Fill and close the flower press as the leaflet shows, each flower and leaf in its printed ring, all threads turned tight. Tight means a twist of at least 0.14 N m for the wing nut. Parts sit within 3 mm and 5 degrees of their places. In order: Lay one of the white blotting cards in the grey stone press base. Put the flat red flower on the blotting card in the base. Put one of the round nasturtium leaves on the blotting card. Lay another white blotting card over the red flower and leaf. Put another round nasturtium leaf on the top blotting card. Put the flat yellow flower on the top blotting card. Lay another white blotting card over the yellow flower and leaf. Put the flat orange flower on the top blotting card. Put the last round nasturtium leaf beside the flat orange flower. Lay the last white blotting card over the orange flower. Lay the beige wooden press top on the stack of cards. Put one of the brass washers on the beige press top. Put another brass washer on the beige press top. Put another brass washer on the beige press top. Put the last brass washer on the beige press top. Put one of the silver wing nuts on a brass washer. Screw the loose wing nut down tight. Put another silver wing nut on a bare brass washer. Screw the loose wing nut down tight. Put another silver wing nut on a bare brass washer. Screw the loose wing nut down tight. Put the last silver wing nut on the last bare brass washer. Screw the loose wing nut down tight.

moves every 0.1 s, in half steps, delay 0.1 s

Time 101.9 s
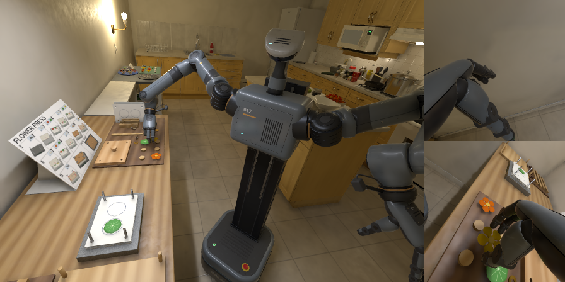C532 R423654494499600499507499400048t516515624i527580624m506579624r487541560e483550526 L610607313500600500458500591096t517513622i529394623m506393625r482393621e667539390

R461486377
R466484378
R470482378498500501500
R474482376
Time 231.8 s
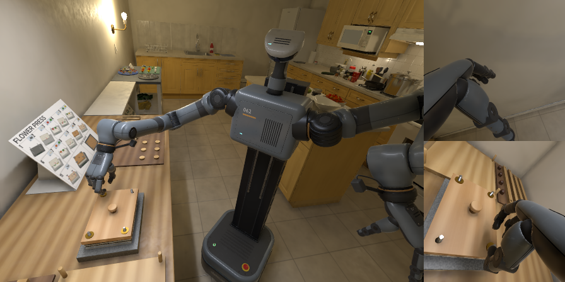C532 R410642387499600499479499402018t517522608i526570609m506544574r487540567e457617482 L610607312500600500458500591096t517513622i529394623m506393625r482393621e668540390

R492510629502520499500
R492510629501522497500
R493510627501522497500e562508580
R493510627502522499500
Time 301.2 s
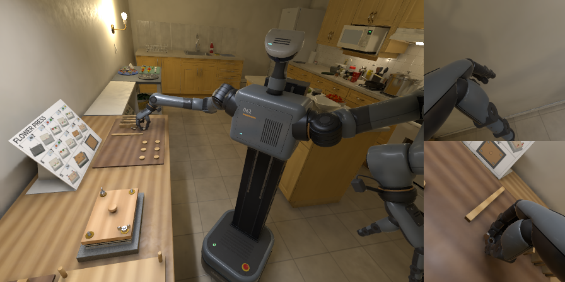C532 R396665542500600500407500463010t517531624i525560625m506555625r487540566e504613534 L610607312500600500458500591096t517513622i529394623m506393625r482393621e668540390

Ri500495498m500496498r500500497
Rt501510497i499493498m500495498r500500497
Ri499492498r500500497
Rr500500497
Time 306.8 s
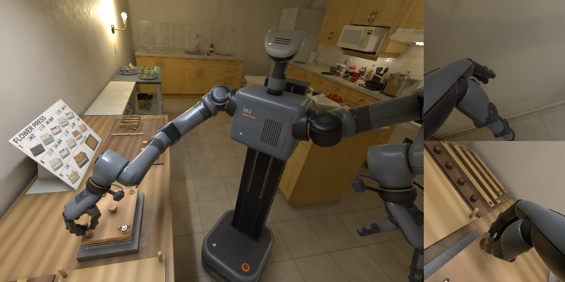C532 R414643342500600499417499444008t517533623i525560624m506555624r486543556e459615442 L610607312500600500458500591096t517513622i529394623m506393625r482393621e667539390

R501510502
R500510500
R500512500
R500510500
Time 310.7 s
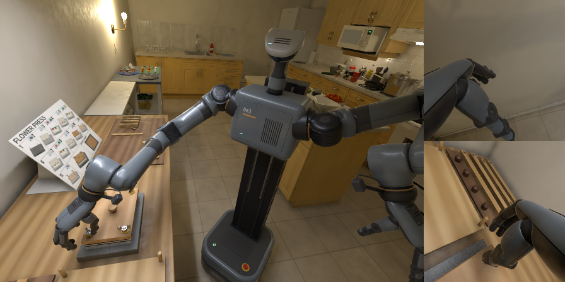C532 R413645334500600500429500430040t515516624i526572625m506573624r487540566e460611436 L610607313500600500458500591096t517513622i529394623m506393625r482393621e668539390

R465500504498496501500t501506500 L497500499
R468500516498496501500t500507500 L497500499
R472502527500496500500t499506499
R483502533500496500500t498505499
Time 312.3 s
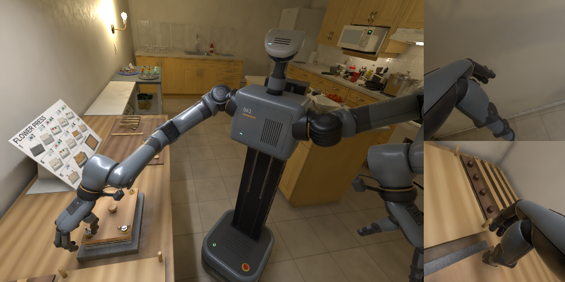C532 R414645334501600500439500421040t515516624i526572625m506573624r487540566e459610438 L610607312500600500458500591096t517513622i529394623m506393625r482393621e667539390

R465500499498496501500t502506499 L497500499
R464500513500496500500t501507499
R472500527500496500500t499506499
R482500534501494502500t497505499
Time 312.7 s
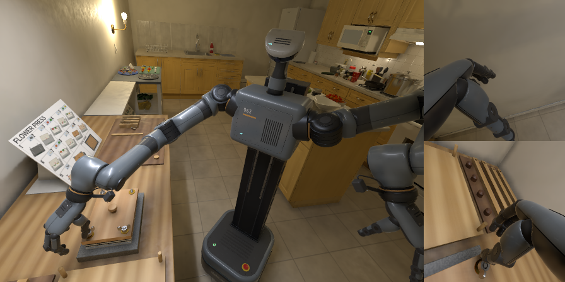C532 R409645332501600499442500419036t520519624i526572625m506573624r487540566e459607435 L610607312500600500458500591096t517513622i529394623m506393625r482393621e668539390

R497502538501494502500
R509502537500496500500t496499500
R521504528500496500500t496495501
R531504517500494500500t497493501
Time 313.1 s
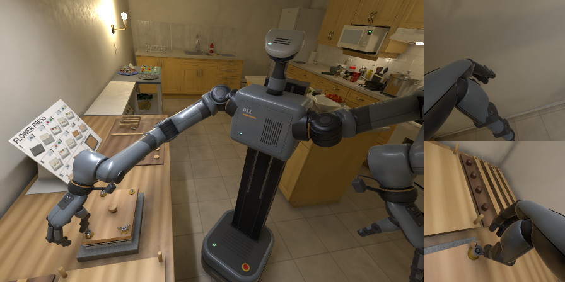C532 R408645339500600499445499417028t518528622i526572625m506573624r487540566e456610442 L610607312500600500458500591096t517513622i529394623m506393625r482393621e668539390

R537502500499494498500t498493501 L500500500
R534500488501496497500t500494501
R528498473502496499500
R518498466500494500500t502497500 L502500499
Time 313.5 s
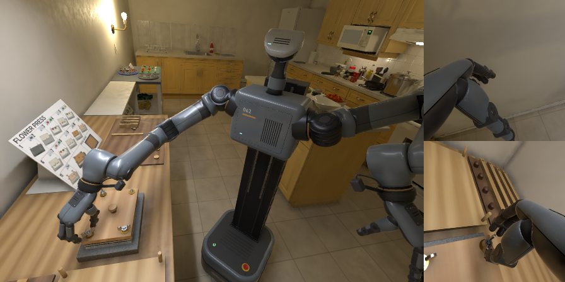C532 R414645340501600499448500415035t514521623i526572625m506573624r487540566e457612445 L609607312500600500458500591096t517513622i529394623m506393625r482393621e667539390

R505500465500494500500t503499500
R491500469500496500500t504502500
R478500474498496501500
R470500485498496501500t503505500
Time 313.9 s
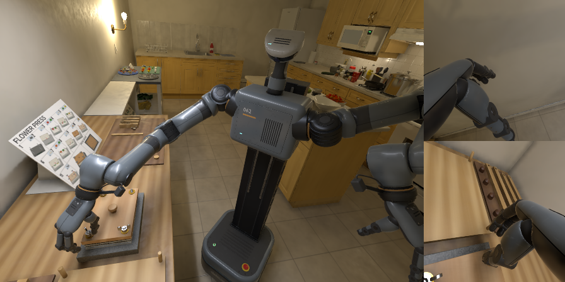C532 R415645333501600500451500413040t516516624i526572625m506573624r487540566e458610438 L610607312500600500458500591096t517513622i529394623m506393625r482393621e667539390

R467500499500496500500t501507500
R465500515501496502500t500507499
R471500525501496502500t499506499 L498500501
R480502535500496500500t497504499
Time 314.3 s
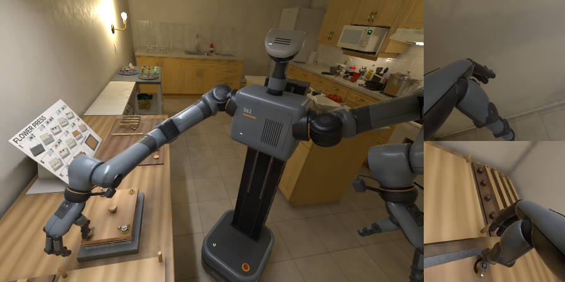C532 R409645332500600500454500411035t520520624i526572625m506573624r487540566e458607435 L610607312500600500458500591096t517513622i529394623m506393625r482393621e668539390

R496502536500494500500t496501500
R507502536500494500500t495498500e486512545
R521504530500494500500t496495501e489512541
R530504520t498493501
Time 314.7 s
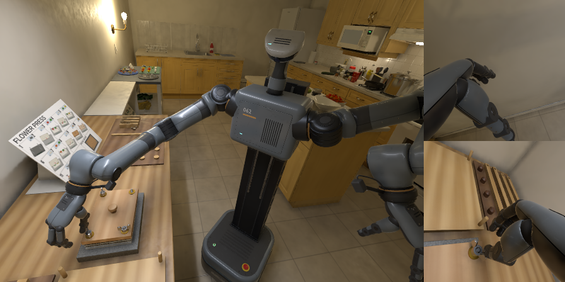C532 R408645338500600499457499410028t517528623i526572625m506573624r487540566e456608441 L610607312500600500458500591096t517513622i529394623m506393625r482393621e668539390

R536502502500496500500t499493501
R535500490500494500500t501494501
R529500475502494499500
R520500470502494499500 L502500499
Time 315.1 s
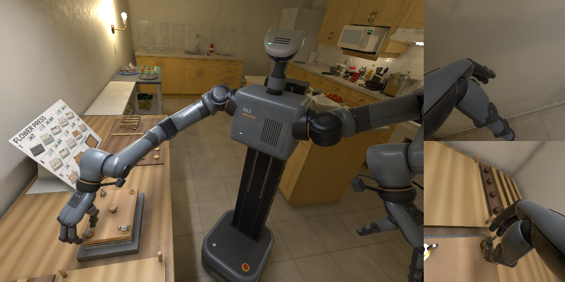C532 R414645340500600499460499408035t514520624i526572625m506573624r487540566e456611446 L609607312500600500458500591096t517513622i529394623m506393625r482393621e667539390

R510500476t503500500
R503500492t503502500
R497504514t503503499
R492506532t502504499
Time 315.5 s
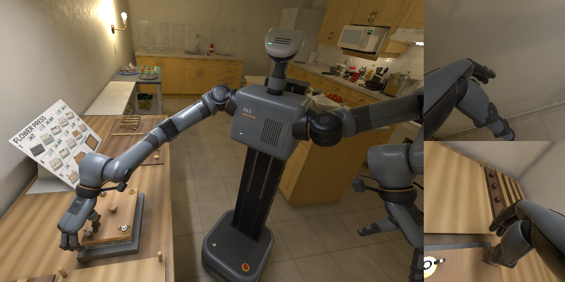C532 R417646336500600500463500407039t516517624i526572625m506573624r487540566e457610442 L610607312500600500458500591096t517513622i529394623m506393625r482393621e667539390

R488508533
R487506527t500501500 L498500501
R491504515t499501500
hold
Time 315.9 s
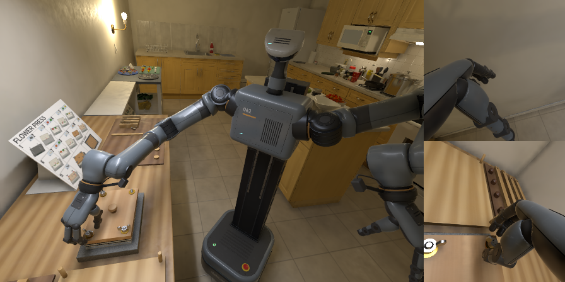C532 R415647342500600500463500407035t518520623i526572625m506573624r487540566e455611447 L610607312500600500458500591096t517513622i529394623m506393625r482393621e667539390

hold
hold
Rt500502500i500497500m500498500
Rt500504500i500495500m500495500
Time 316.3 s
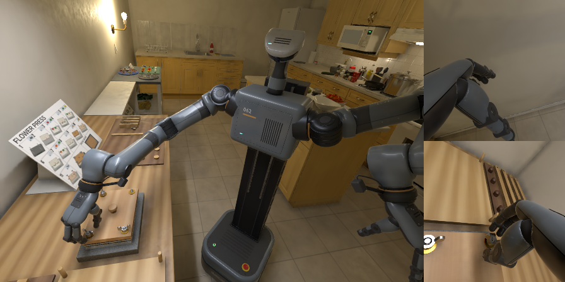C532 R415647342500600500463500407034t517521623i526572625m506572624r487540566e455612448 L610607312500600500458500591096t517513622i529394623m506393625r482393621e667539390

Ri499495500
Rt500504500i499495500m500495500
Rt500503500i499495500m500495500
Rt500503500i499494500m500495500
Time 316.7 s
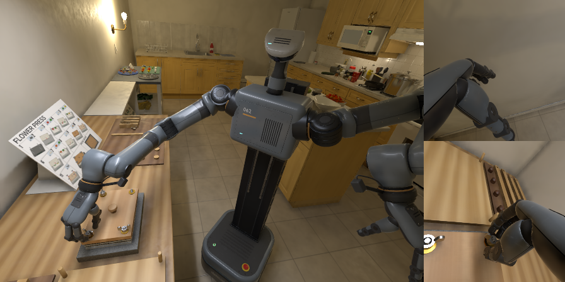C532 R415647342500600500463500407024t517526623i525566625m506566624r487540566e455611448 L610607312500600500458500591096t517513622i529394623m506393625r482393621e667539390

Rt500503500i499494500m500495500
Rt500503500i499494500m500495500
Rt500504500i500499499m500495500
Rt500504500i500500499m500495500
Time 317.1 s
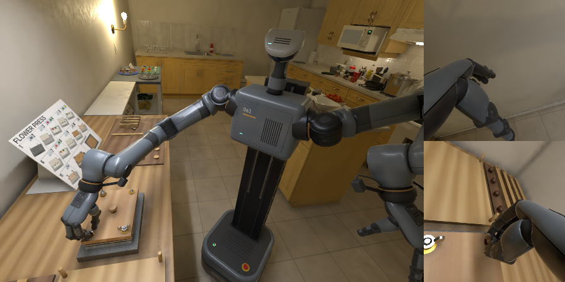C532 R415647342500600500463500407015t517529623i525560625m506560625r487540566e455611448 L610607312500600500458500591096t517513622i529394623m506393625r482393621e667539390

Rt500504500m500501500
Rt500504500m500501499
Rt500504500
Rt500504499i500497499m500496499
Rt502516494i499491497m500490496r500500498
Rt503527488i499485494m500485493r500500497
R500500500498506501500t503527488m500485493r500500497
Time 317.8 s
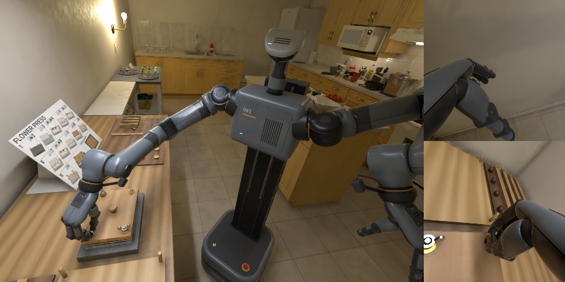C532 R415647342500600500463500407008t517535623i525560624m506559624r487540566e455612448 L610607312500600500458500591096t517513622i529394623m506393625r482393621e667539390

R500500500500534500500t502519492i499489496m500489495r500500497
R500500500500564500500i499490497r500500497
R500500500500578500500t502521491i499489496m500488494r500500497
R500500500500578500500t503524490i499487496m500487494r500500497
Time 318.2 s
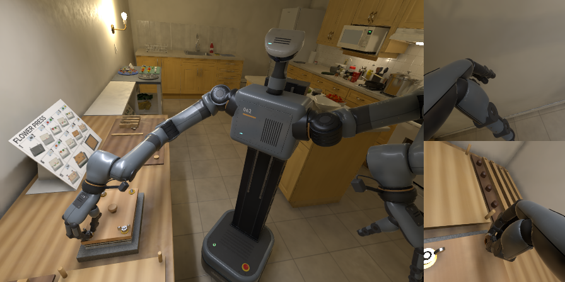C532 R415647342500600500442500419007t517536623i525559624m506559624r487540562e457614447 L610607312500600500458500591096t517513622i529394623m506393625r482393621e667539390

R500500500500566500500t503527488i499486495m500485493
R498500501500554500500t503524490i499488496m500486494r500501498
R499500503502548499500t504521491i499491496m500487494r500501498
R499500503502546499500t506525490i499490496m500486493
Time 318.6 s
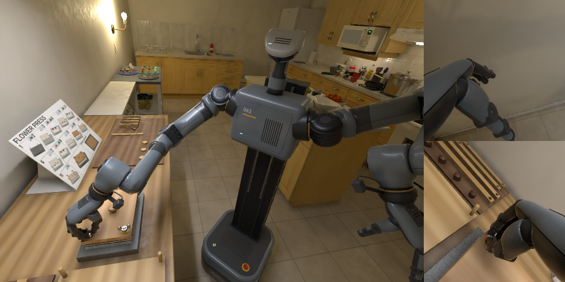C532 R415647341500600499410500456006t515536623i524558624m506559625r487541559e462616439 L610607312500600500458500591096t517513622i529394623m506393625r482393621e667539390

R499500503500546500500t506528488i499488495m500483492r500501499
R501500502500544500500t507529486m500483491e513488464
R502500504502534499500m500482491r500501499
R500500504502522499500
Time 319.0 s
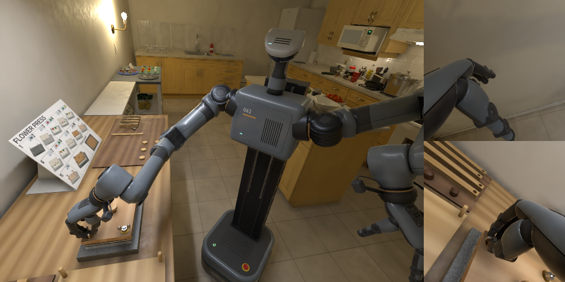C532 R415647341500600499401500488006t514535623i524557624m506560625r487542557e465614431 L610608312500600500458500591096t517513622i529394623m506393625r482393621e667539390

R500500504502518499500m500481490
R502498504500496500500
Rt509529486
hold
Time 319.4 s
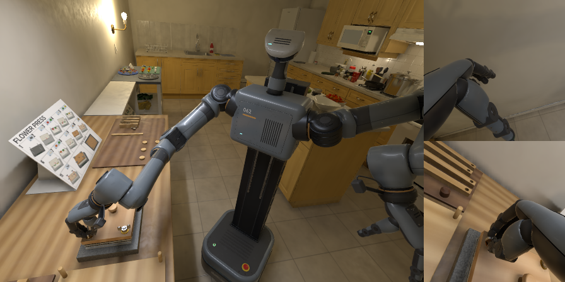C532 R415647341500600499400500497006t513536622i524557623m506560625r486542556e466613429 L610608312500600500458500591096t517513622i529394623m506393625r482393621e667539390

hold
hold
R501498502500500500500
Rt509529486
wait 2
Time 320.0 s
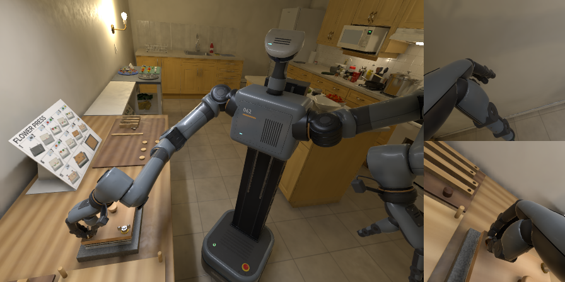C532 R415647341499600499400499494006t515535622i524557624m506560625r486542556e466614430 L610607312500600500458500591096t517513622i529394623m506393625r482393621e667539390

Rt507522491i499492496m500486493
Rt502508498i500497499m500495498
Rt499500500i500501500m500501500
R501498502499500498500t499499500i500501500m500501500
R501498502t500499500i500501500m500501500
Rt500498500i500502500m500502500
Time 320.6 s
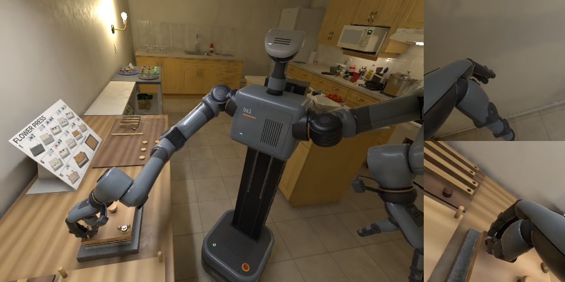C532 R415647341500600499400500495011t514533623i525559624m506562625r486542556e466614430 L610607312500600500458500591096t517513622i529394623m506393625r482393621e667539390

Rt501494499i501506500m500505499r500499502
Rt501492500i501510500m500507499r500499505
Rt502494501m500505500r500499505
Ri500503501m500502500r500499506
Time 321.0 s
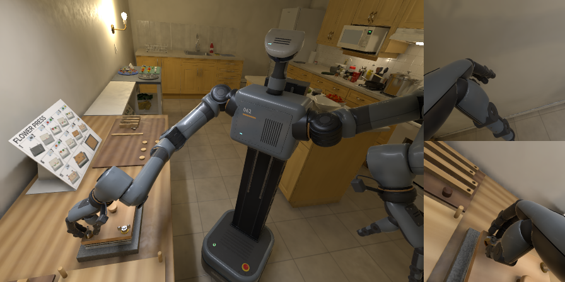C532 R415647341500600499400500495024t516527623i525567624m506568624r487541560e466614430 L610607312500600500458500591096t517513622i529394623m506393625r482393621e667539390

Rr500499505
Rm500499500r500499504
R501494502
R500470504r500500501
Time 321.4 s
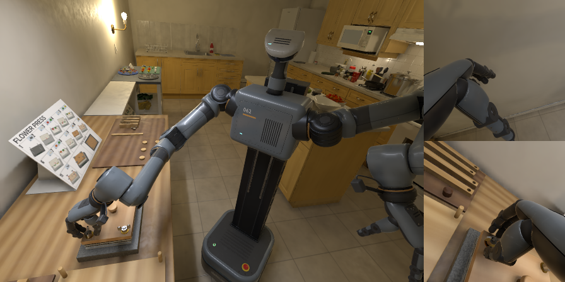C532 R415647341500600499400500494027t517525624i525568625m506569624r487540566e466614430 L610607312500600500458500591096t517513622i529394623m506393625r482393621e667539390

R497448512500502500500
R491444545500508500500
R487458582500512500500
R480482608500516500500
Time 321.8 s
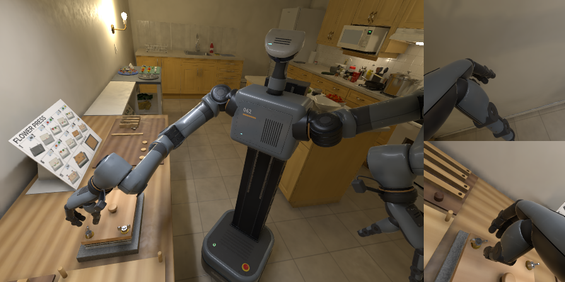C532 R414637348500600499400500498027t517525624i525568625m506568625r487540566e464613432 L610608312500600500458500591096t517513622i529394623m506393625r482393621e667539390

R477500620502518499500
R477510625502520499500e487530592
R479512626502520499500
R479512626502520499500
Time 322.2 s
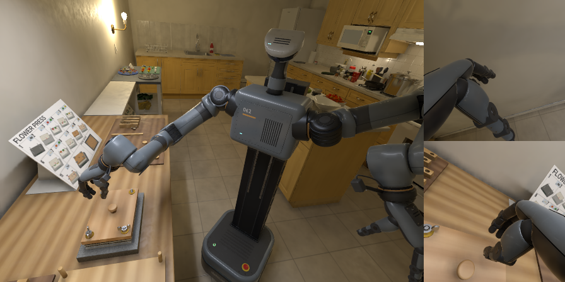C532 R409637373499600498401499511027t517525624i525568625m506568625r487540566e460620450 L610607312500600500458500591096t517513622i529394623m506393625r482393621e667539390

R479512626502520499500
R477510627501520497500
R477510627501520497500
R478512624502520499500e516506589
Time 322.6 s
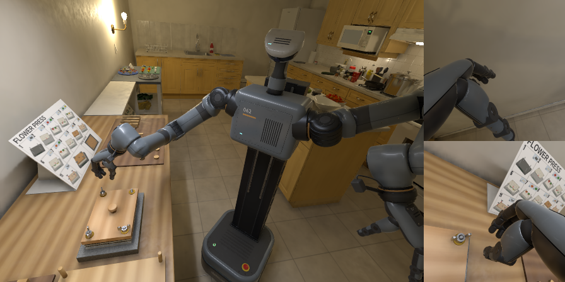C532 R405639400500600498403500525027t517525624i525568625m506568625r487540566e461625470 L610607312500600500458500591096t517513622i529394623m506393625r482393621e667539390

R478512624502520499500
R478510624502520499500
R478510624502518499500
R478510624503518501500
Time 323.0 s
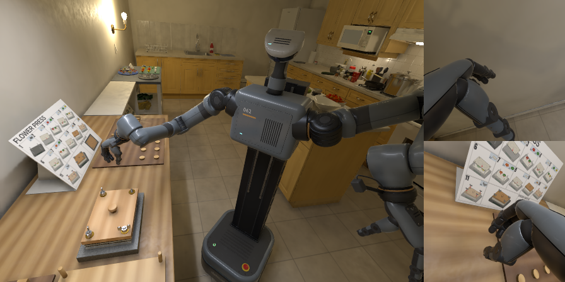C532 R400641426500600498408501539027t517525624i525568625m506568625r487540566e466626488 L610607312500600500458500591096t517513622i529394623m506393625r482393621e667539390

R478510624503520501500
R478510624502520499500
R478510624502520499500e536494559
R480510623502520499500e536492554
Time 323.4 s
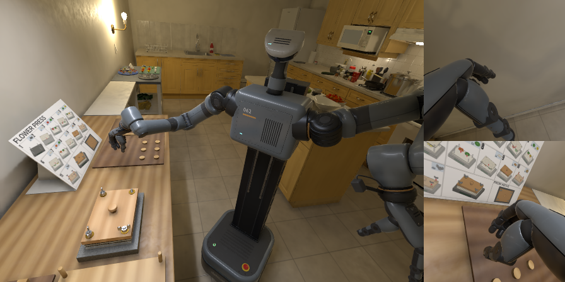C532 R396643453500600499414501551027t517525624i525568625m506568625r487540566e474627503 L610607312500600500458500591096t517513622i529394623m506393625r482393621e667539390

R479510621500518500500e535492546
R478510624500518500500
R478510624503520501500
R478510622503520501500
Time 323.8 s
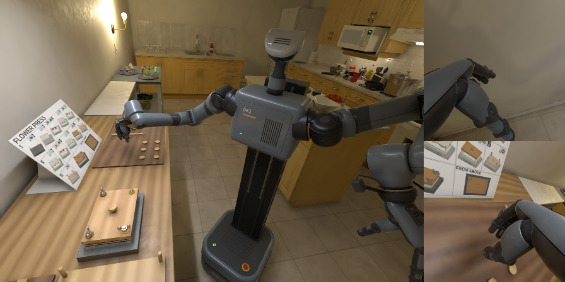C532 R391645479500600498422501563027t517525624i525568625m506568625r487540566e482625513 L610607312500600500458500591096t517513622i529394623m506393625r482393621e667539390

R478510622501520502500
R480510623500518500500e517486525
R480510623502518499500e511482526
R478508624503520501500e504482520
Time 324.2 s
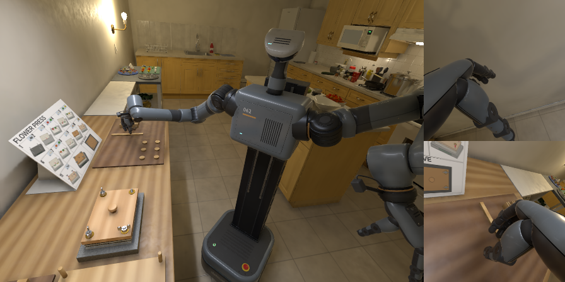C532 R386648506500600499432501573027t517525624i525568625m506568625r487540566e486623518 L610607312500600500458500591096t517513622i529394623m506393625r482393621e667539390

R479510621501520502500
R479510620501518502500
R480514613503516501500
R488526579503512501500
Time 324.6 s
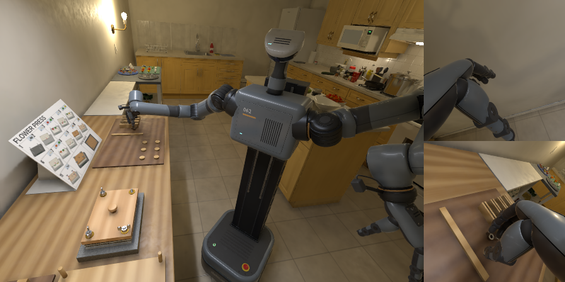C532 R382650532500600499442501582027t517525624i525568625m506568625r487540566e486620522 L610607312500600500458500591096t517513622i529394623m506393625r482393621e667539390

R493536540501508502500
R497526512
hold
R500500500
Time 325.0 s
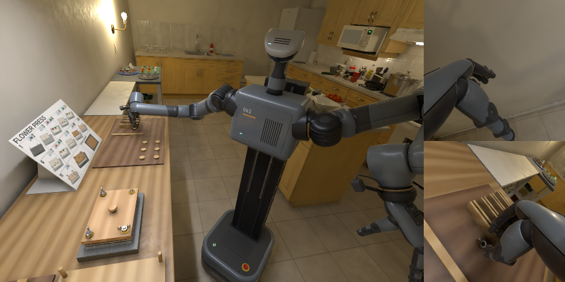C532 R380655541499600499447501585027t517525624i525568625m506568625r487540566e485619521 L610607312500600500458500591096t517513622i529394623m506393625r482393621e667539390

hold
R500500500
hold
R499502498
R492514492502502499500
R486528487
